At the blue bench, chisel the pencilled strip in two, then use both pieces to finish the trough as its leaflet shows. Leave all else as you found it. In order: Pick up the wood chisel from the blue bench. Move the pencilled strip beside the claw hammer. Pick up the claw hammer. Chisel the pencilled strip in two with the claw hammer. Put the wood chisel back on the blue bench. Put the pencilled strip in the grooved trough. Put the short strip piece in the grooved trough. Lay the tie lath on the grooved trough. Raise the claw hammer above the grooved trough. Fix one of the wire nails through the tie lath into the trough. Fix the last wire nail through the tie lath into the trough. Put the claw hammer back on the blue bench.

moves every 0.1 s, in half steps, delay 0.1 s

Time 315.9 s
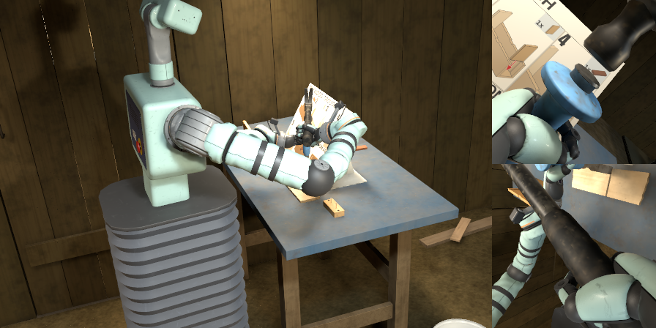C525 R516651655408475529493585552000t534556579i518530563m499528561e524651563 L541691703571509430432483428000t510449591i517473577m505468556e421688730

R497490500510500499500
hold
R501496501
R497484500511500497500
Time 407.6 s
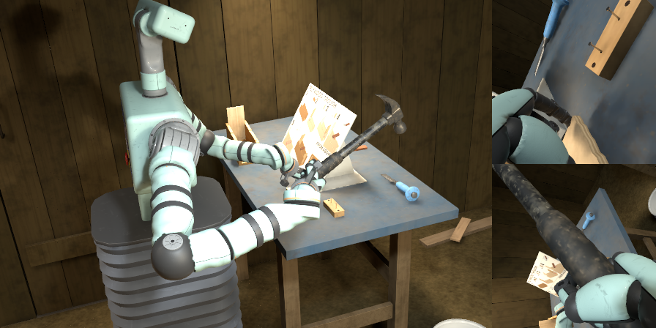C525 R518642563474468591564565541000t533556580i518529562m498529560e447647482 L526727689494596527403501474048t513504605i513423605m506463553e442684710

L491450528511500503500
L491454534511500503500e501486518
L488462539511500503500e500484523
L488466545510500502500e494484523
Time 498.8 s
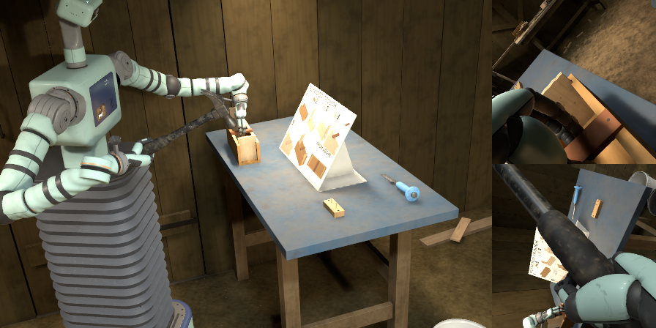C525 R414641619514468594575565511000t533556580i518529562m498529560e320666582 L472713802499600492485508599025t511481604i517444605m503444605e402662813

Lt501508500i500491500m500490500
Lt501506500
hold
Li500498500
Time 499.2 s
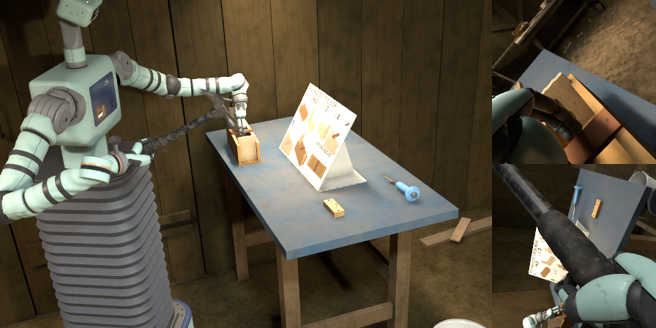C525 R414641619514468594575565511000t533556580i518529562m498529560e320666582 L472713802499600492485508599040t512487604i517435605m503435605e402662813

hold
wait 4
L497472500
L497446500
L497438500
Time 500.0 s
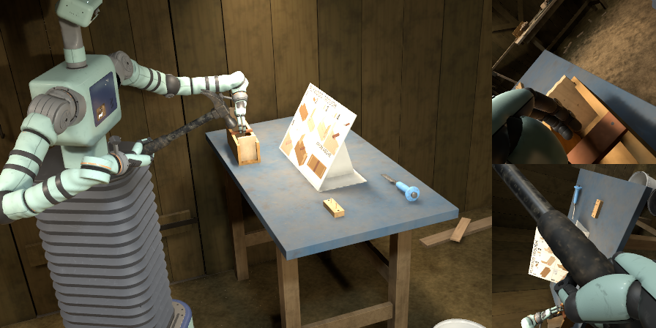C525 R414641619514468594575565511000t533556580i518529562m498529560e320666582 L472709802499600492485507599042t512488604i517434605m503434605e402662814

L497442500
L497464500
hold
hold
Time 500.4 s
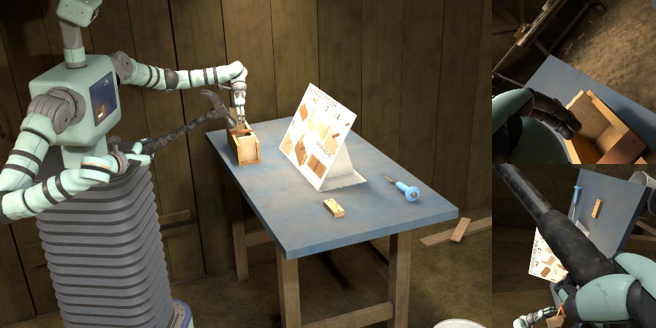C525 R414641619514468594575565511000t533556580i518529562m498529560e320666582 L472700802499600492485507599042t512488604i517434605m503434605e401657817

hold
L497524506504496499500
L497548508509492497500
L497548508506494497500
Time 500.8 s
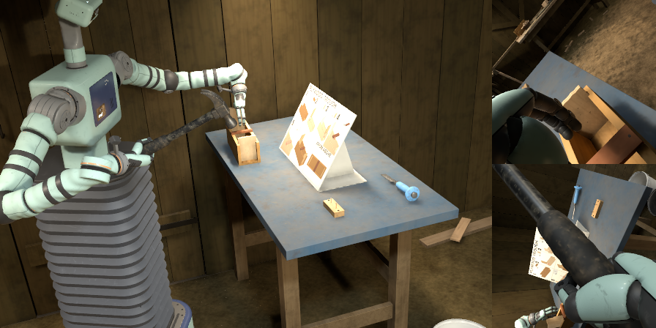C525 R414641619514468594575565511000t533556580i518529562m498529560e320666582 L472704802500600494483505598042t512488604i517434605m503434605e401658817

L497536506503496497500
L497522506
L496512507
L497504506
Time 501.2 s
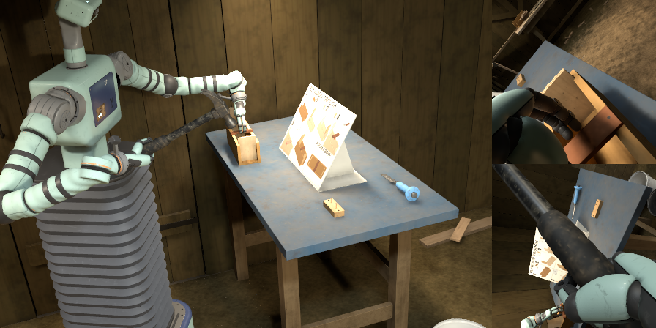C525 R414641619514468594575565511000t533556580i518529562m498529560e320666582 L472711804501600496480504598042t512488604i517434605m503434605e400662815

L497502506
hold
hold
L499496499i500500501m500500501
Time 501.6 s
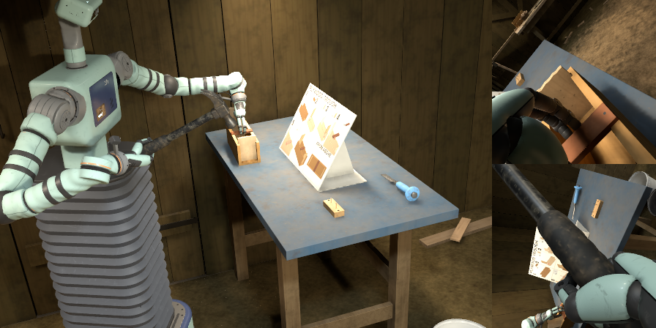C525 R414641619514468594575565511000t533556580i518529562m498529560e320666582 L472712805501600496480504598042t512488604i517433605m503433605e400662815

L497490494
L497474491
L499458493
L497444491
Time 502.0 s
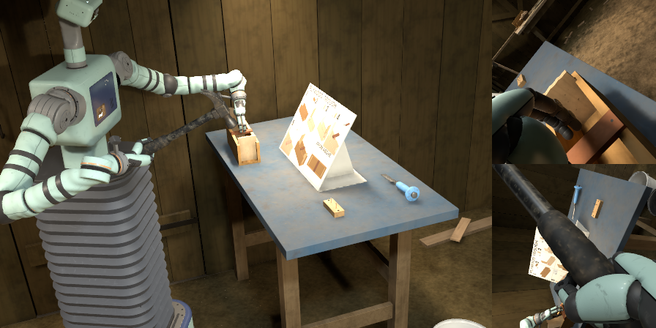C525 R414641619514468594575565511000t533556580i518529562m498529560e320666582 L472709803501600497480504598043t512488604i517433606m503433606e399662815

L497442491
L497462494
hold
L499496501
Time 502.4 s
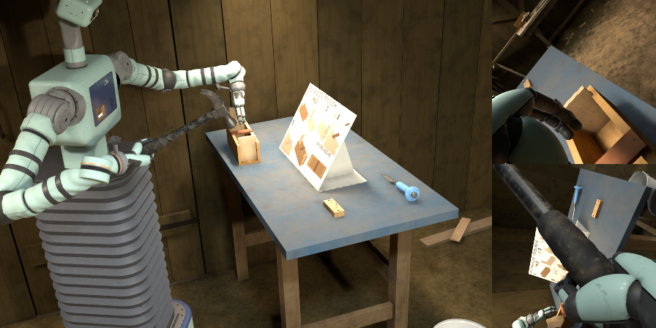C525 R414641619514468594575565511000t533556580i518529562m498529560e320666582 L472700802501600497480503598043t512488604i517433606m503433606e398657818

hold
hold
Le500490506
Le500480511
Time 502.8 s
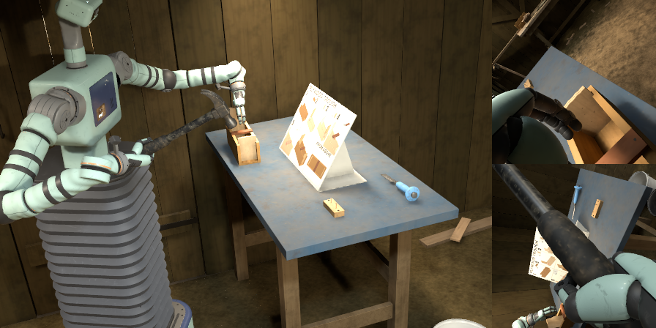C525 R414641619514468594575565511000t533556580i518529562m498529560e320666582 L472700802501600496480504598043t512488604i517433606m503433606e399657818

L497484500
L499448499499500499500
L504426496493498496500
L513442485482494490500
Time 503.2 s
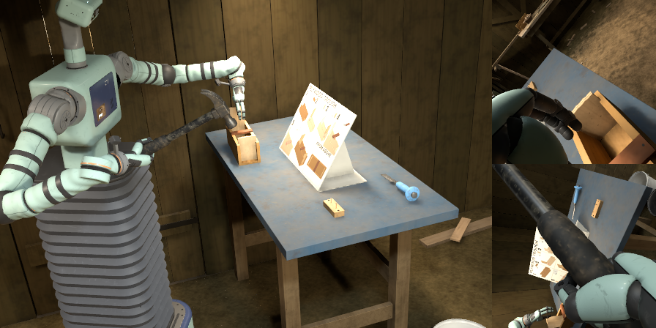C525 R414641619514468594575565511000t533556580i518529562m498529560e320666582 L473693801502600496480505598043t512488604i517433606m503433606e398652821

L522466476472492485500
L524478476468490487500
L524480476466486488500
L522482476468484490500
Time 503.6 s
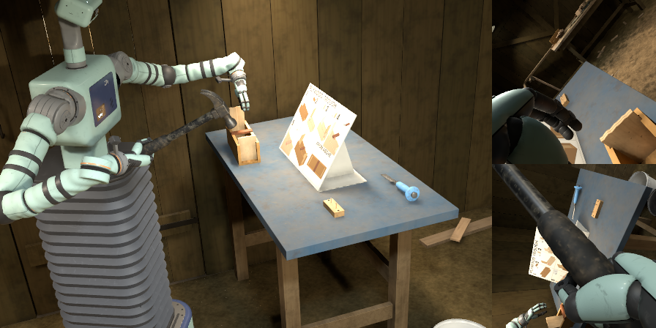C525 R414641619514468594575565511000t533556580i518529562m498529560e320666582 L478685796512596476475527593043t512488604i517433606m503433606e398653820

L520484478469484491500
L517484478469484494500
L517484478469482497500
L517488478467482498500
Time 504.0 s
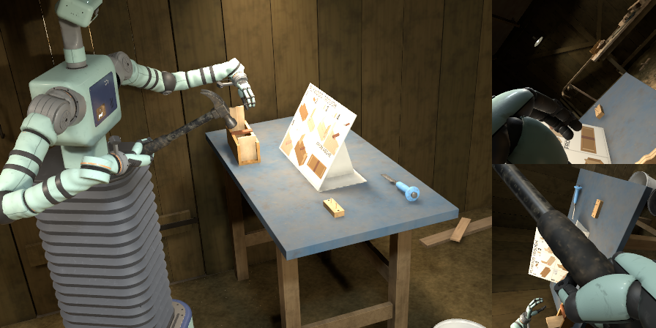C525 R414641619514468594575565511000t533556580i518529562m498529560e320666582 L483682790520587456465549580043t512488604i517433606m503433606e398659817

L516490479467482501500
L513490482469480502500
L510492482470478504500
L510492482470478504500
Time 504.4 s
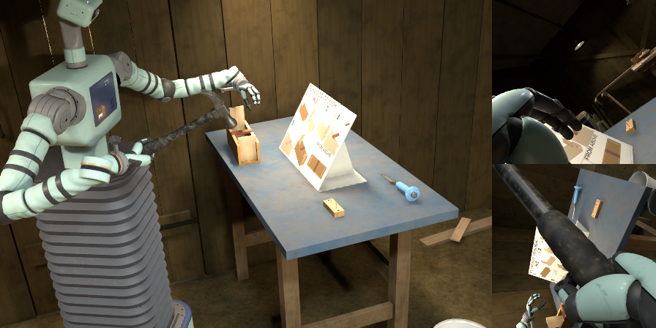C525 R414641619514468594575565511000t533556580i518529562m498529560e320666582 L487680785527575440454565560043t512488604i517433606m503433606e397666814

L510494482472478505500
L509496483473478507500
L507496485473478507500
L507496485473476509500
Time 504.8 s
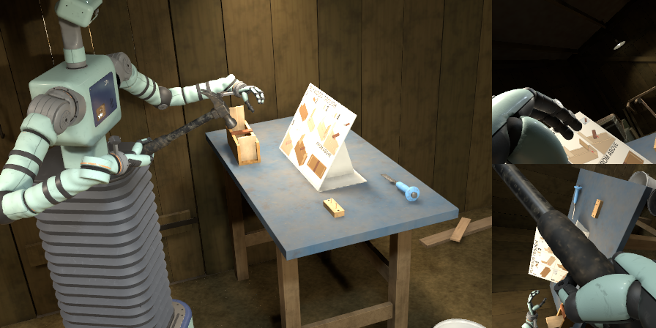C525 R414641619514468594575565511000t533556580i518529562m498529560e320666582 L490678780534563430442573537043t512488604i517433606m503433606e393673810

L504496485473476509500
L503498486474476508500
L503500486476476510500
L503500486476474510500
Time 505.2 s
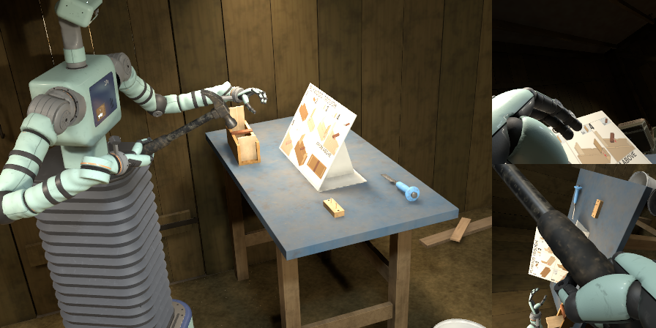C525 R414641619514468594575565511000t533556580i518529562m498529560e320666582 L492678777543551426432572511042t512488604i517433606m503433606e388679806

L503500486476474510500e475514494
L503498486477474511500e477508500
L502500487477474511500e477504502
L500500489477474511500e481494512
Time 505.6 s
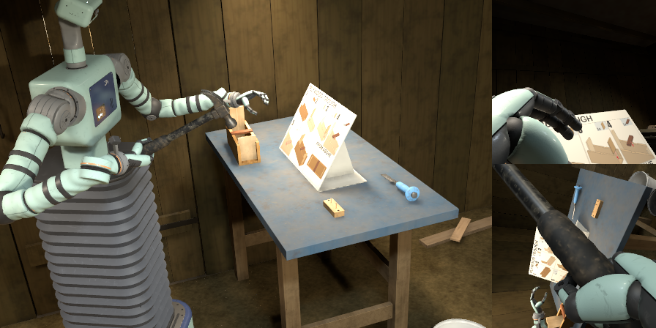C525 R414641619514468594575565511000t533556580i518529562m498529560e320666582 L494678773553543427426565484042t512488604i517433606m503433606e382682805

L500500489480472511500
L500500486480472511500
L499500487479472510500e519428563
L499502493480470511500e525442540
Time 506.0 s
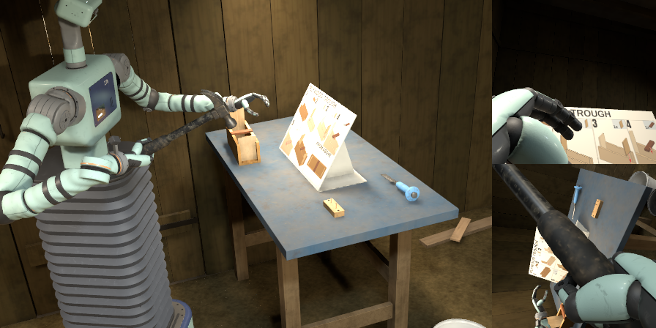C525 R414641619514468594575565511000t533556580i518529562m498529560e320666582 L495679770565536433427555459042t512488604i517433606m503433606e380675813

L499504493481470512500
L499502490483470511500
L499502490483470511500
L499500490483470511500
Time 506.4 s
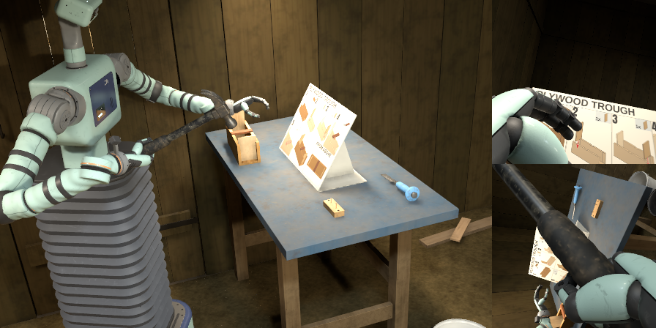C525 R414641619514468594575565511000t533556580i518529562m498529560e320666582 L495680768576534444435541436042t512488604i517433606m503433606e385667818

L499502490484468510500
L499502490484468510500
L499502490484468510500e515542455
L497504489484468510500e515544449
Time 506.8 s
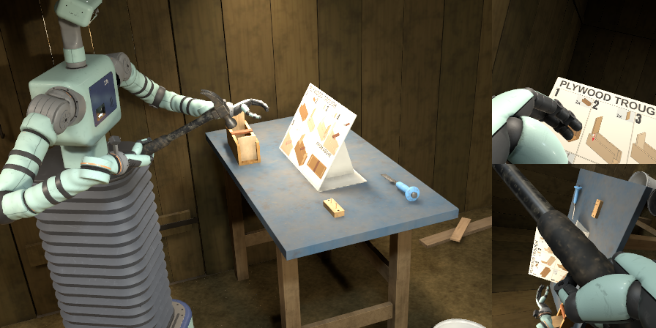C525 R414641619514468594575565511000t533556580i518529562m498529560e320666582 L496681766585534459449527418042t512488604i517433606m503433606e389672812

L496502490486468508500e519538448
L496502490487466510500
L497502491489470508500
L499500496494484503500
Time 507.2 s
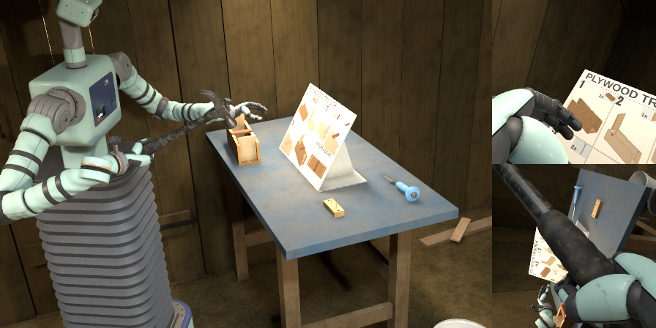C525 R414641619514468594575565511000t533556580i518529562m498529560e320666582 L496683764590537476469514406042t512488604i517433606m503433606e393681801

hold
hold
hold
hold
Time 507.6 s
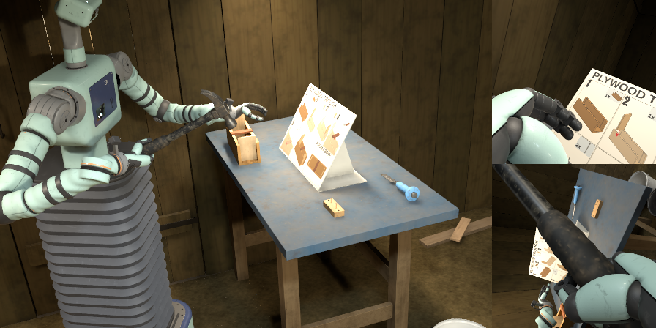C525 R414641619514468594575565511000t533556580i518529562m498529560e320666582 L496683764591537480473513405042t512488604i517433606m503433606e394682797

hold
L499498504
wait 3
Lt500501500i500498500m500502499
Lt500507501i499492501m500513493
Lt500515501i497484500m501523481
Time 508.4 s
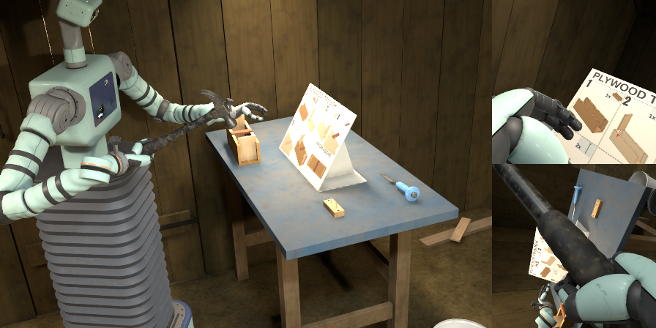C525 R414641619514468594575565511000t533556580i518529562m498529560e320666582 L496683764591537480473513405043t512488604i517433606m503434605e394682798

Lt501519499i496481498m502526468
Lt501515498m501517466
Li498493498m501507477
Lm500501490
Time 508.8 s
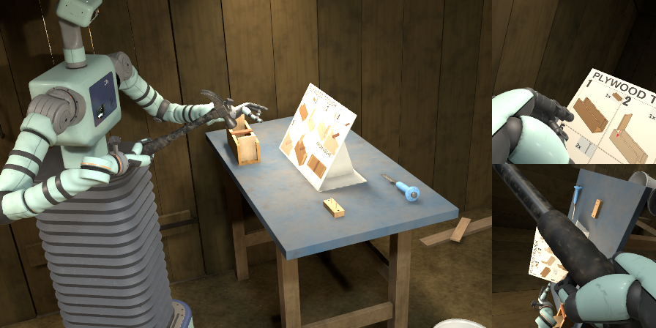C525 R414641619514468594575565511000t533556580i518529562m498529560e320666582 L496683764591537480473513405056t513506604i514413605m505462574e394682798

Lm500500496
hold
B504497496
B513492486
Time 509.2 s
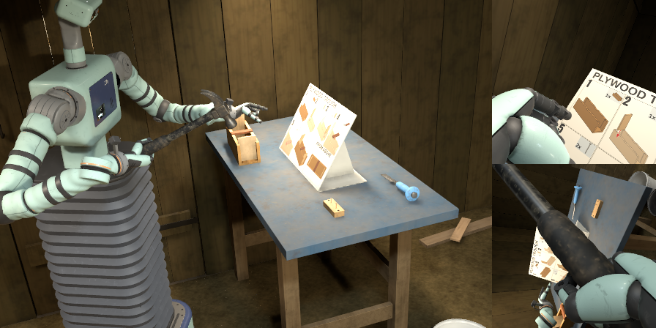C525 R414641619514468594575565511000t533556580i518529562m498529560e320666582 L496683764591537480473513405060t513510603i513411604m505463563e394682798

B525485474
B535478463
B543472455
B548469450
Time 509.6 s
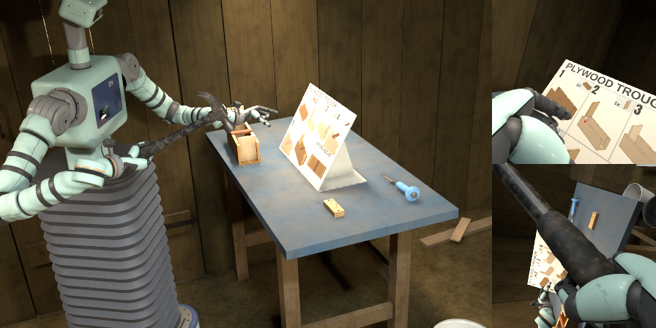C525 R415641608520469593576564505000t533556580i518529562m498528560e320666576 L508682747589537473466513407060t513510603i513411604m505463562e410682786

B550468448
B549469449
R490492507497500491500 B544471453
B537476460
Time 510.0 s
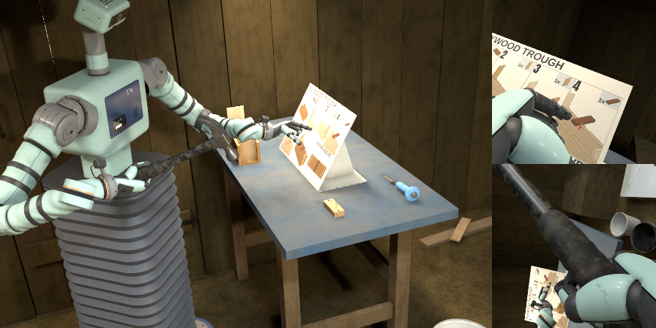C525 R420642578535468588576565493000t533556580i518529562m498529560e319666564 L532683701584538460452513413060t513510603i513411604m505463562e440682757

B528483471
B517490483
hold
hold
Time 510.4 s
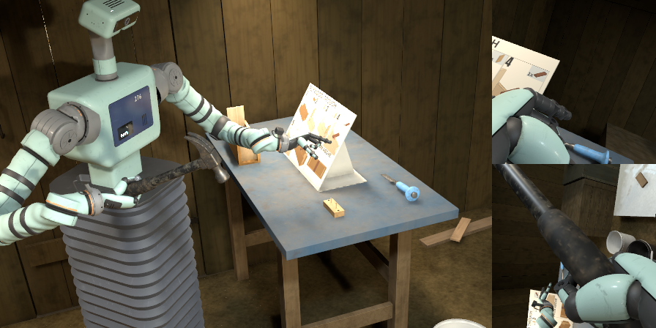C525 R418642561543467584575565487000t533556580i518529562m498529560e316666558 L542683673580538453445514418060t513510603i513411604m505463562e456682739

hold
hold
hold
hold
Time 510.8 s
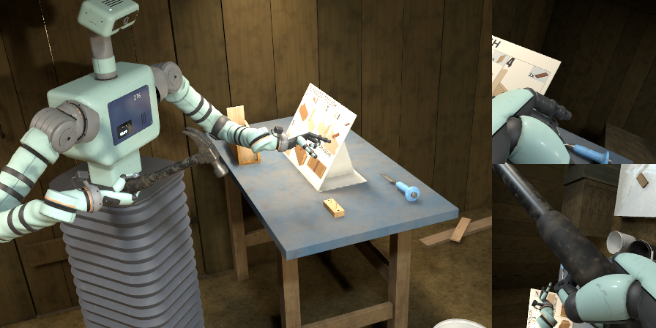C525 R417641563543468585575564486000t533556580i518529562m498529560e317666557 L541682675580537452445513418060t513510603i513411604m505463562e456682738

hold
hold
hold
hold
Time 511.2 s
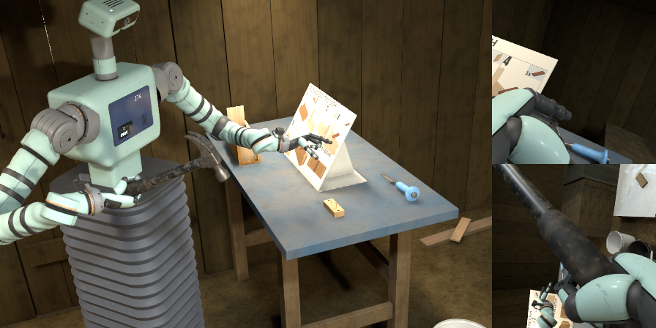C525 R418642562543468584575565487000t533556580i518529562m498529560e317666557 L542683674580537452444513418060t513510603i513411604m505463562e456682738

L499536504t500497501i500504501
L497576506t500492500i500509499
L496588507500498500500t500489496i500512494
L494586508t500488491i500511490
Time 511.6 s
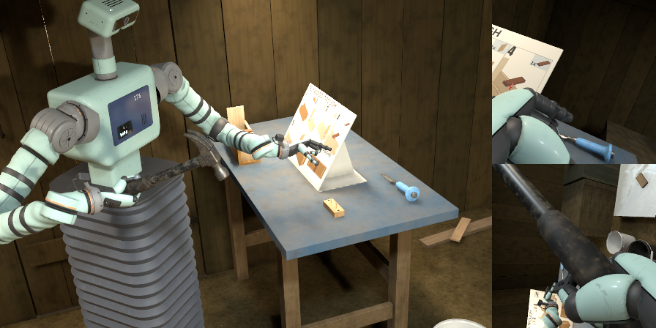C525 R418642562543468585575565487000t533556580i518529562m498529560e317666557 L542691675580537452445513418055t513507604i513416605m505463562e453684738

L493586507t500488487i500510487
L494586508499498501500t500490490i500510492
L496582507t500489494i501510496
L499572504t501490497i501509499
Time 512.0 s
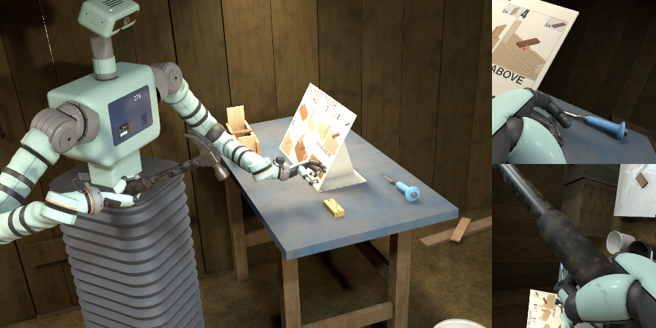C525 R418641562543468584575565487000t533556580i518529562m498529560e317666557 L541711676580537453446513417031t513491593i513432592m505463562e449688734

L501556501t501489499i501511500
L504540499t501491500i501505500
L507534499i501505500
L506532500t500496500
